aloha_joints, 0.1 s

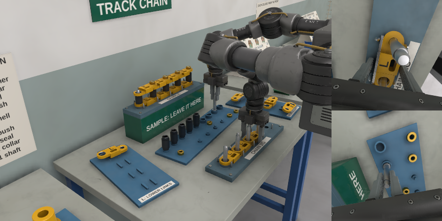R joints 95 8 -126 53 -63 25 47, 664 -198 97, 0 0 -100, -100 -5 0, 15. L joints 90 -14 -117 97 -63 -3 112, 382 -59 36, 0 0 -100, -100 -5 0, 62. Torso joints 806. Base. Camera -113 947 667, 64 -65 -42, -73 -68 -4
[1.577, -0.237, -2.043, 1.692, -1.094, -0.050, 1.963, 0.56, 1.662, 0.135, -2.204, 0.922, -1.103, 0.434, 0.815, 0.14, 0.806, 0.000, 0.000, 0.000]

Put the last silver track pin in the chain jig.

[1.578, -0.235, -2.041, 1.694, -1.093, -0.050, 1.962, 0.57, 1.716, 0.161, -2.177, 0.986, -1.143, 0.431, 0.829, 0.00, 0.806, 0.000, 0.000, 0.000]
